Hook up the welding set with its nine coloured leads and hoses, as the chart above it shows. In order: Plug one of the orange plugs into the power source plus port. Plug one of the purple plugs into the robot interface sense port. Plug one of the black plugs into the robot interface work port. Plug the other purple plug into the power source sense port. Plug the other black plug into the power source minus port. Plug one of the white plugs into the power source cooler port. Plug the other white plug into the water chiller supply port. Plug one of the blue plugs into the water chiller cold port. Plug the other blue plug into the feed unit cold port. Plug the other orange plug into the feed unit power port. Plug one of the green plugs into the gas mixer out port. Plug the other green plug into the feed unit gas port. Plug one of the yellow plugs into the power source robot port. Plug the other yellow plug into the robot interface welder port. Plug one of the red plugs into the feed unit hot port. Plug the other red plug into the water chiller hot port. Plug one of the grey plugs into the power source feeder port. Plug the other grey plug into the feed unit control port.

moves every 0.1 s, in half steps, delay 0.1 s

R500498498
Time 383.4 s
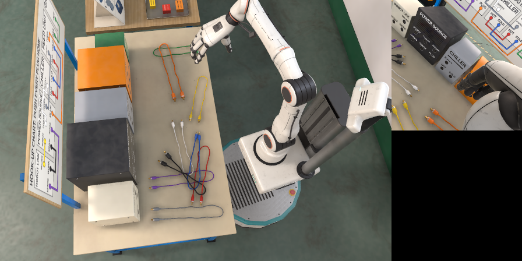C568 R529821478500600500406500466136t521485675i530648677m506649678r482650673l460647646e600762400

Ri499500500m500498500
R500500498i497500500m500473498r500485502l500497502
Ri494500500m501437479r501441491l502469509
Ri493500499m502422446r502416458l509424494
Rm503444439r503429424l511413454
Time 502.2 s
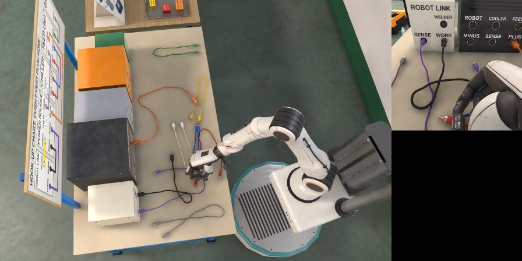C568 R513913355490585449402499518000t522559652i527573655m509562591r486558581l469558574e588766368

Ri502487493m500502498l500501499
Ri497489494r500502499
R502498498t504512494i499488493r499502499
Rt505513494
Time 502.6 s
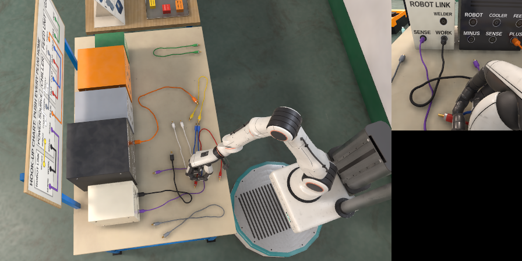C568 R514916355491585449402500518000t522559652i528572655m509564589r486560580l469559572e586768369

R500510498
R502524498
R502532500
R500532500
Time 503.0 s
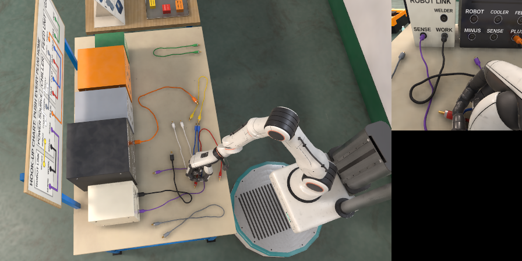C568 R514919355491585448402500517000t522559652i527572655m509564589r485561579l469559572e584770370

R504528499t505509496i502492495m500499502r500500501l501499501
Rt503498500i499505500m500500506r501496504l501499502
R505526495t502487504i497516503m500496512r501495509l502496508
Rt502484505i496519504m500498512r500498508l501498507
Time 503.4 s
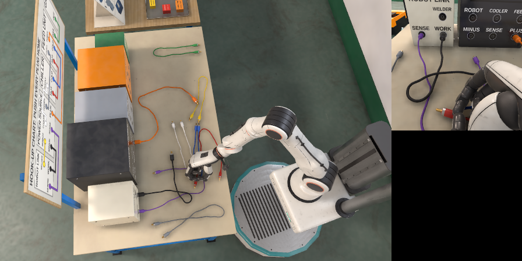C568 R513920356490585449402499518000t522558650i528572652m509563591r486560581l469559573e582772372

Rt502483506i496520506m499499510r500500506l500499505
Rt501489502i496519508m499502505r500500503l500500502
Rt500497500i496517508m500501503r500500503l500500502
Rt500501500i496515509r500500503l500500502
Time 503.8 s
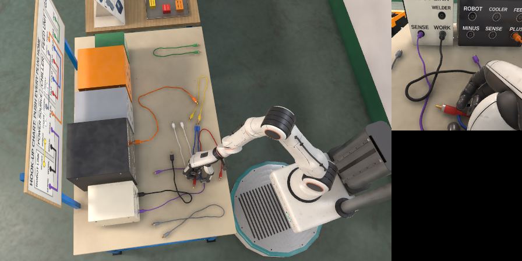C568 R513922356490585448402499518014t525541655i525590654m509562605r486557590l469556581e582773372

Rr500500503l500500503
Rt500501500i497511507
R501502494i497510507
R501488494i497510507
